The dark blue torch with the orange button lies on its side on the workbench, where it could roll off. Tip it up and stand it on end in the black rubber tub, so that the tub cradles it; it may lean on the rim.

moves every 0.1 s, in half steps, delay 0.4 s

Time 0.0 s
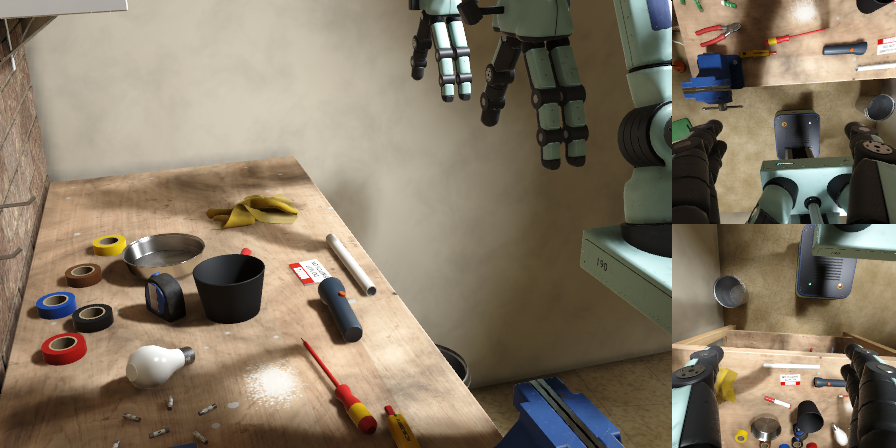C523 R544574593500600500525500403152t500408677i515590678m485590678e629507618 L555565477500600500476500597152t500592677i515409678m485409678e641508458

hold
R492506483500506500500t500504500i500497500m500497500
R478516458500518502500t500507500i500493500m500493500
R465526434501528504500t500510500i500490500m500490500
R459532419501532504500t500510500i500490500m500490500
R456536415501536506500t500509499i500490499m500490499
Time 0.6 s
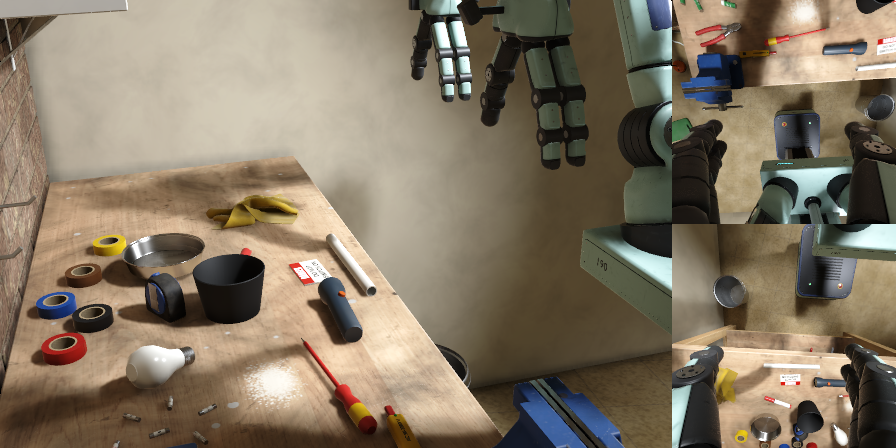C523 R544574592500600500524500403152t500408677i515590678m485590678e629507618 L555565477500600500476500597152t500592677i515409678m485409678e641508458

R456538415499538506500t500507499i500490499m500490499
R458540417499538506500t500506500i500490500m500490500
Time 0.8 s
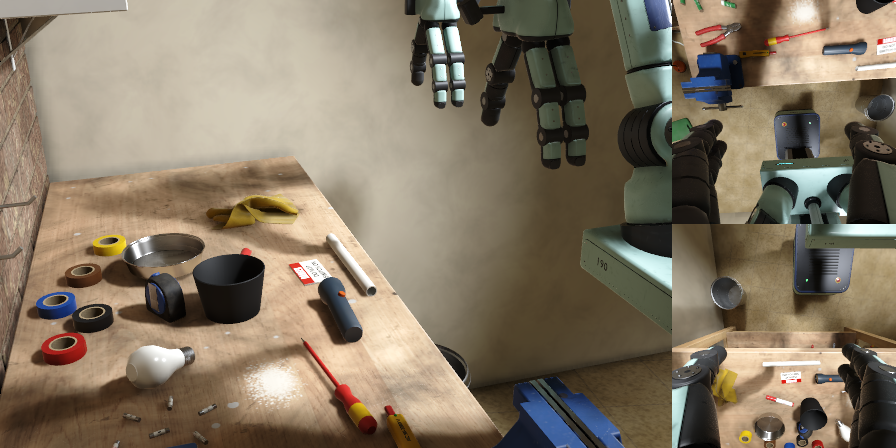C523 R541576587499600500516500401148t500414677i515585679m485585679e626507617 L555565477500600500476500597152t500592677i515409678m485409678e641508458

R459540419501536506500t500506500i500490500m500490500
R459540421501536506500t500507500i500489500m500489500
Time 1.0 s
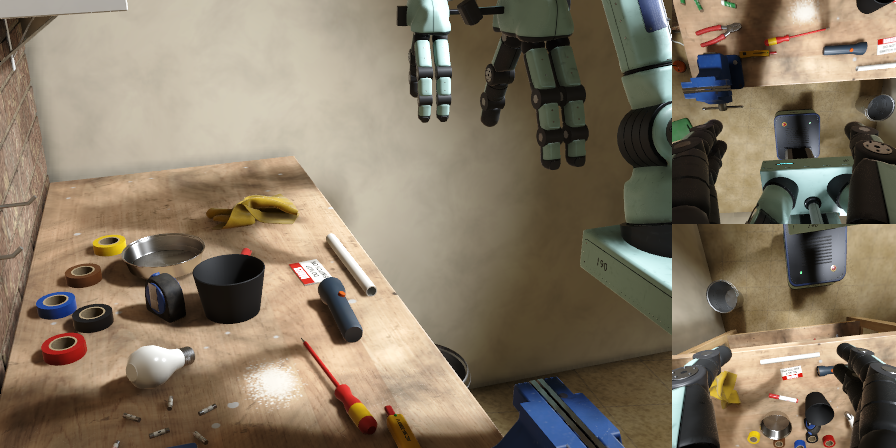C523 R536580578498600501504501400135t500421677i515578679m485578679e620508615 L555565477500600500475500597152t500592677i515409678m485409678e641508458

R460540425499538508500t500508500i500488500m500488500
R462542428499538508500t500508500i500488500m500488500
